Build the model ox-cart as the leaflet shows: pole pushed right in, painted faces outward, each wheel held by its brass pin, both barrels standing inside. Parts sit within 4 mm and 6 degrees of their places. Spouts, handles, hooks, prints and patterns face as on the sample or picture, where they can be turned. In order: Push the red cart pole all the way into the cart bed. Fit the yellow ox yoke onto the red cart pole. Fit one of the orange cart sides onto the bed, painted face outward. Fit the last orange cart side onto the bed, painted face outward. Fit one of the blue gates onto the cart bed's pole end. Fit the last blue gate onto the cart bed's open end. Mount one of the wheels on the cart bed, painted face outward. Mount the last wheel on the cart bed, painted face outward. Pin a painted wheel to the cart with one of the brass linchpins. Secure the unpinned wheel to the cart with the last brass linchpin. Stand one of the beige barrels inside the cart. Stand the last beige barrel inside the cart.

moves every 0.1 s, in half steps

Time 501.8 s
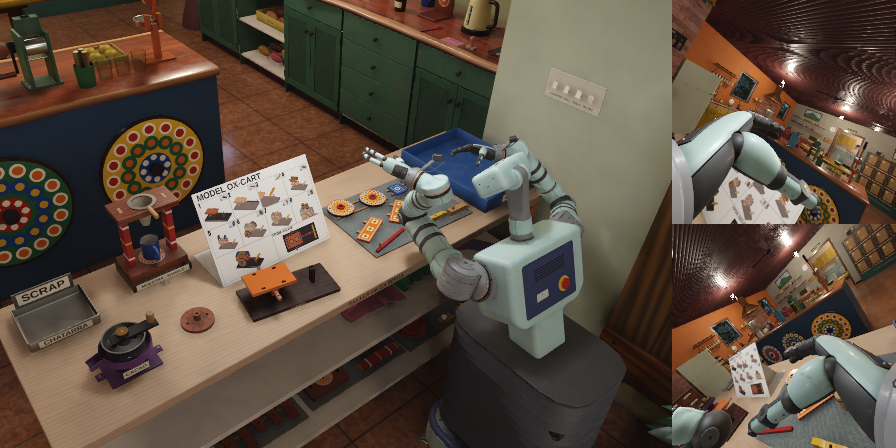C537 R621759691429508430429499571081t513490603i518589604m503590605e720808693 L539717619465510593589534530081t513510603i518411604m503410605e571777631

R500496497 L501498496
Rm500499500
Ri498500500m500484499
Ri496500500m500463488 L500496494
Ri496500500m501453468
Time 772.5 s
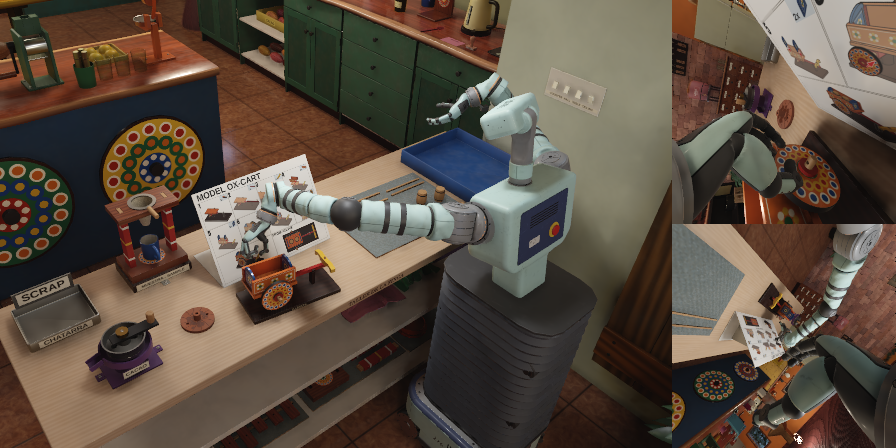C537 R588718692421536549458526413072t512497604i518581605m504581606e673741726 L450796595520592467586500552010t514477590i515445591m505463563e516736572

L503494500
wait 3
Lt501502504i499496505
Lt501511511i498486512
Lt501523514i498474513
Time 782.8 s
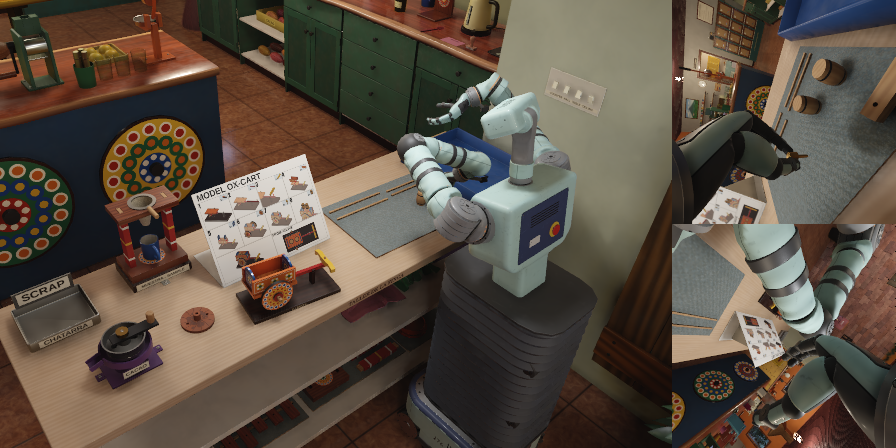C537 R588718692421536549458525413072t512497604i518581605m504581606e673741726 L600795685466591477556500417001t512470605i513451606m506463556e566726647

L410480442499470502500e439464464
L411480445499472502500e439464458
L409482443499472502500e440470454
L407484442499470502500e436476448
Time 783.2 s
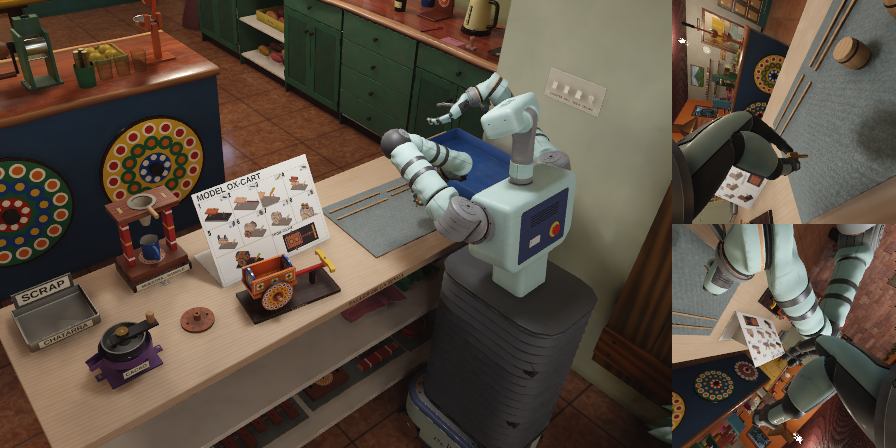C537 R589718692421536549458525413072t512497604i518581605m504581606e673741726 L581791672471591470572501431001t512470605i513451606m506463556e552718637

L407486442500470500500e437480444
L407488442500470500500e440484438
L407486442499470502500e441488434
L407488442499472502500
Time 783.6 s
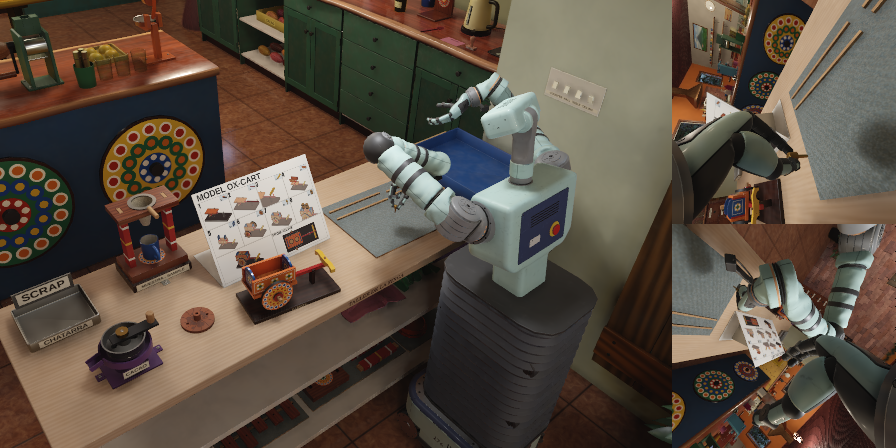C537 R588718692421536549458525413072t512497604i518581605m504581606e673741726 L561789660479591465586500449001t512470605i513451606m506463556e538713623

L407488442499472502500
L409490441499472502500
L407490442499472502500e455508420
L407490442500472503500e458514417
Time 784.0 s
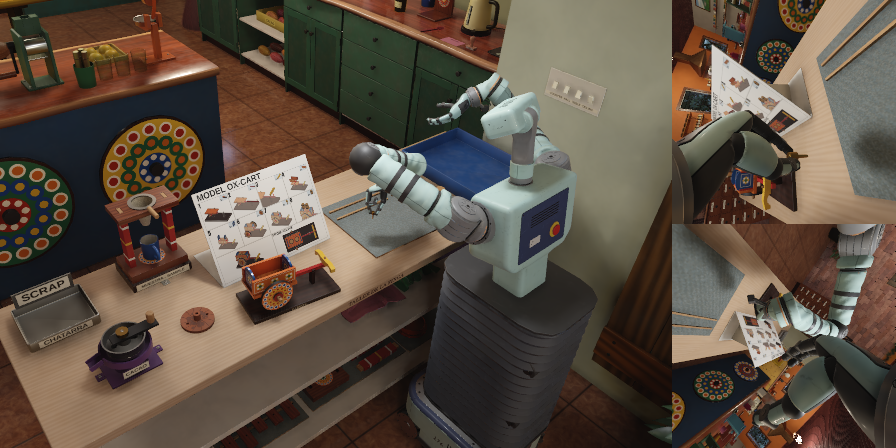C537 R589719692421536549458525413072t512497604i518581605m504581606e673741726 L538787646488591461596500471001t512470605i513451606m506463556e527712605

L407490442500472503500
L407488442499472502500
L409490441499472502500
L410492442502474501500
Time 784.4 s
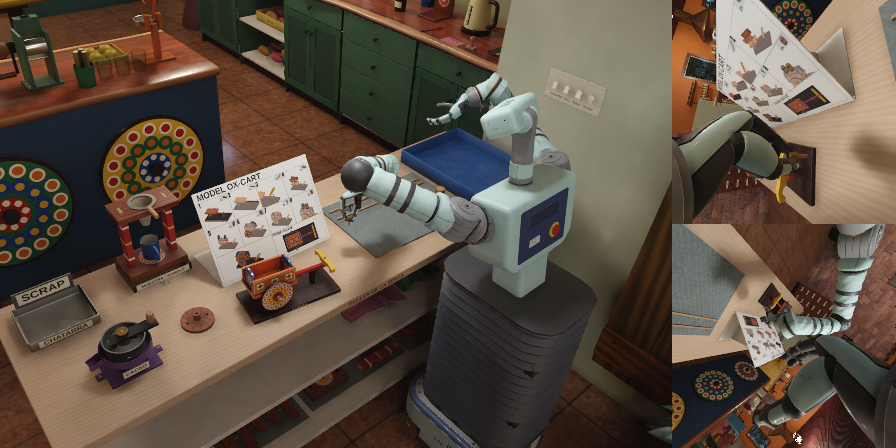C537 R588718692421536549458525413072t512497604i518581605m504581606e673741726 L518785633496591459600501492001t512470605i513451606m506463556e521714586

L409492443502474501500
L407492442499474502500
L409492441499476502500
L410494442499476502500e495524454
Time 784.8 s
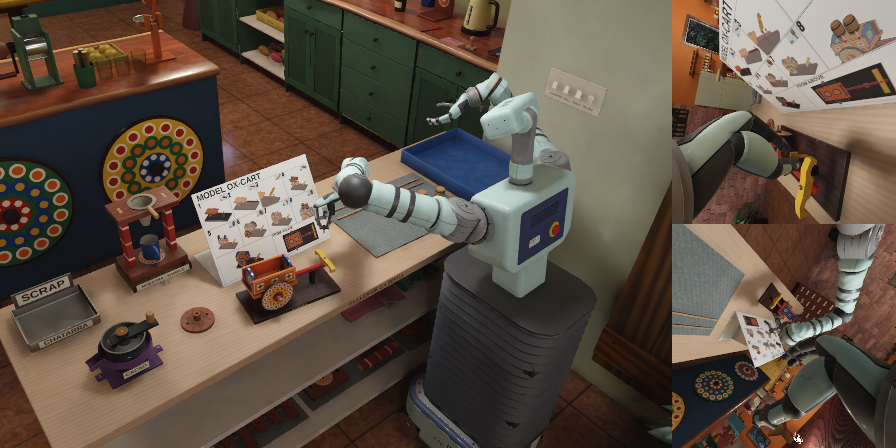C537 R588718692421536549458526413072t512497604i518581605m504581606e673741726 L498784621505591459599500512001t512470605i513451606m506463556e520717572

L410494442500476503500e496526462
L410496442500476503500
L407496442500476503500
L409498443499478502500
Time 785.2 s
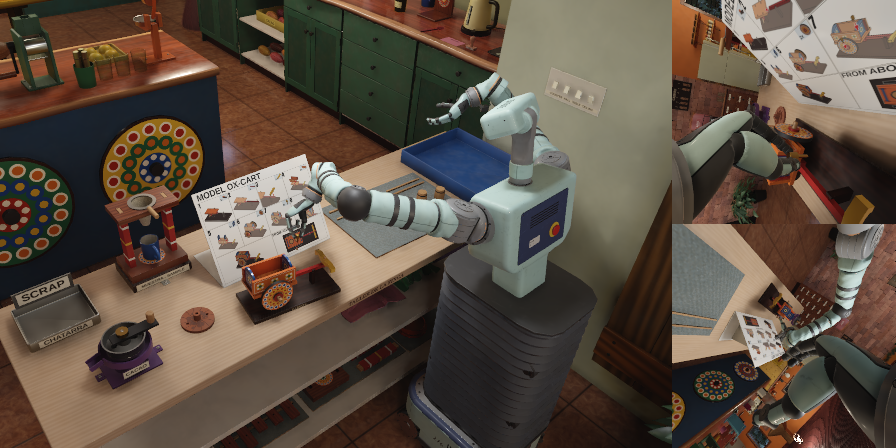C537 R588718692421536549458526413072t512497604i518581605m504581606e673741726 L477784608512591461595500531001t512470605i513451606m506463556e519721564

L410500442499480502500
L412504443500480503500
L413508444500480503500
L424520451500482503500
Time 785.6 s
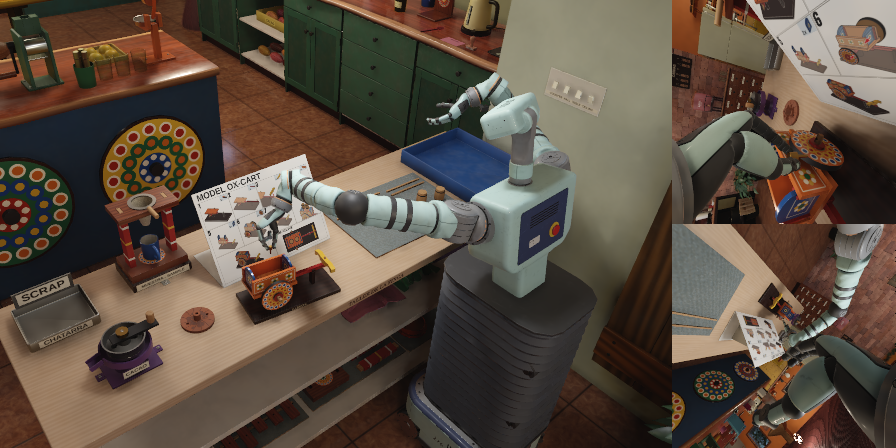C537 R588718692421536549458526413072t512497604i518581605m504581606e673741726 L458786596519591464589500546001t512470605i513451606m506463556e518726565

L439532461500484503500
L464538477
L490538494500498503500
L503526500
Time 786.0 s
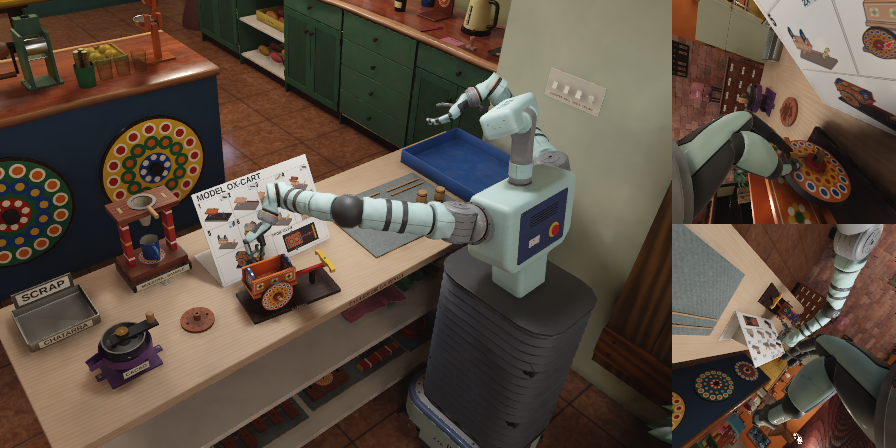C537 R588718692421536549458526413072t512497604i518581605m504581606e673741726 L451795592520591465586500551001t512470605i513451606m506463556e516732570

L504512498499500502500t502494498i501505498
L503504500
hold
hold
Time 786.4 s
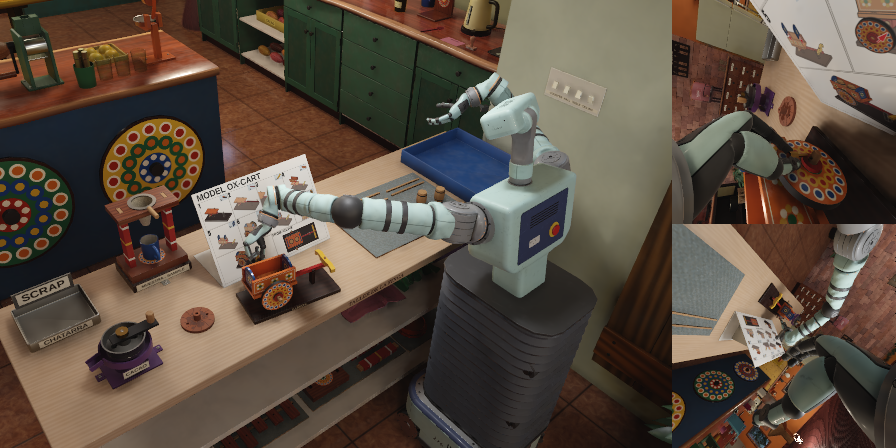C537 R588718692421536549458526413072t512497604i518581605m504581606e673741726 L451796592520591465586501551001t514470604i513451605m506463556e516733571

hold
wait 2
L507496501
L509494502
L506494502
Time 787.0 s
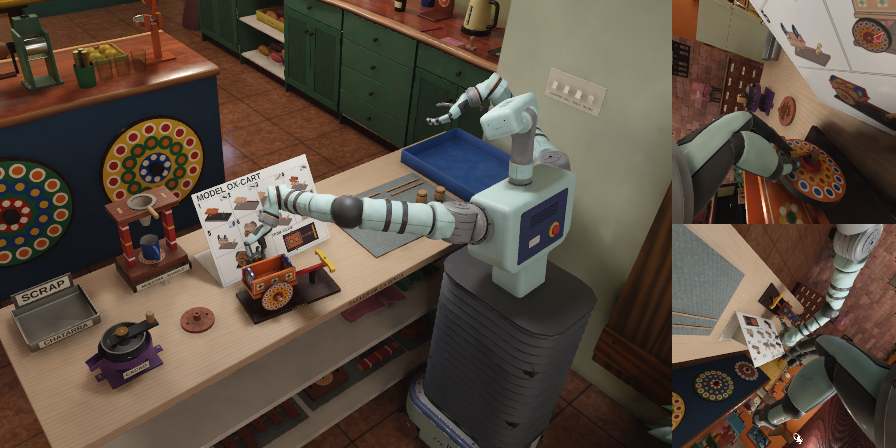C537 R588718692421536549458526413072t512497604i518581605m504581606e673741726 L451796592520591465586501551001t514470604i513451605m506463556e516732570

hold
hold
L503496500503500500500
L503496497511500493500
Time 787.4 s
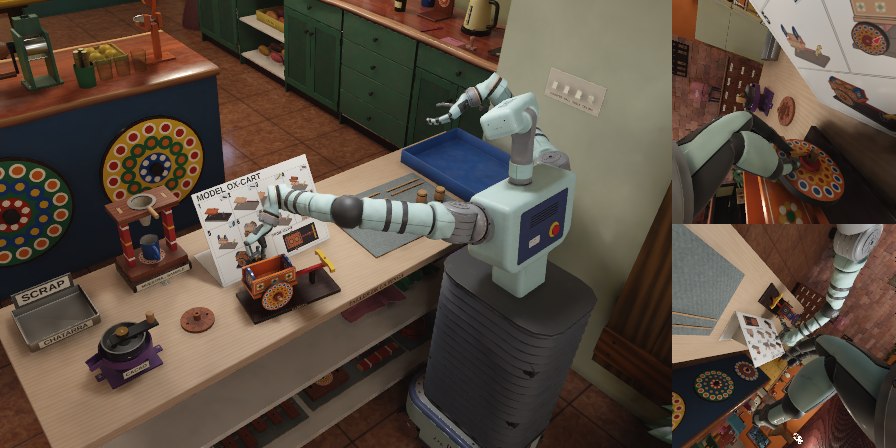C537 R588718692421536549458526413072t512497604i518581605m504581606e673741726 L451796592521592466586499551001t514470604i513451605m506463556e516732570

L502498494516500487500
L501496496513500490500t500494498
L504496498
L506500500
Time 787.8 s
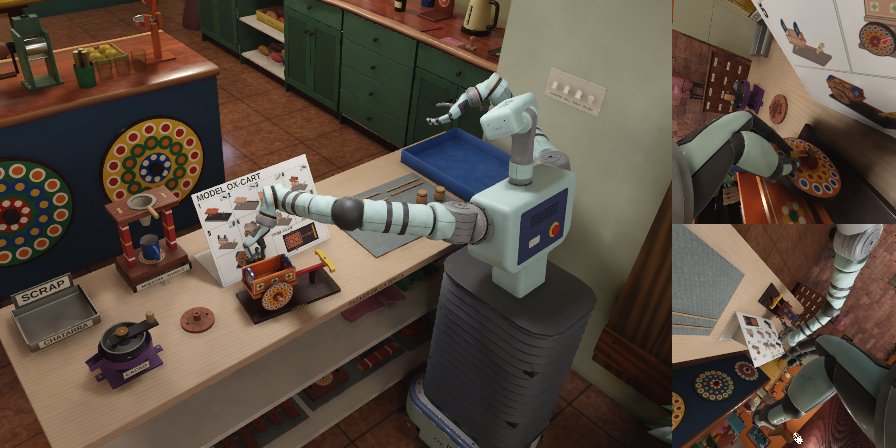C537 R588718692421536549458526413072t512497604i518581605m504581606e673741726 L452797592526593473586490550000t513470604i513451605m506463556e516732568

L503504500
L503504500
L503504500
hold
